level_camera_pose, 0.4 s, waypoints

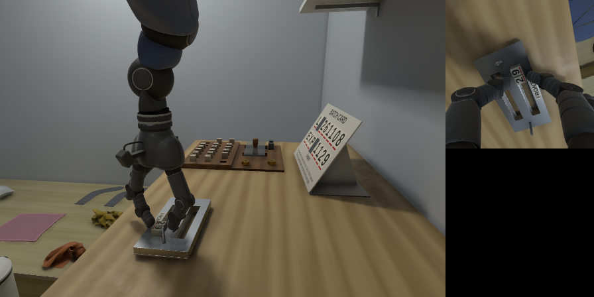R -121 278 498, 0 100 0, -82 0 57, 75, tips 0 -27 176, 15 22 178, -15 118 160. Base. Camera 1122, 0 27 96, 100 1 0
R470570375500600500418500557075t500500500i500500500m500500500 B500500500

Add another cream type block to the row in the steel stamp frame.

R470566375500600500418500557072t500502501i500498500
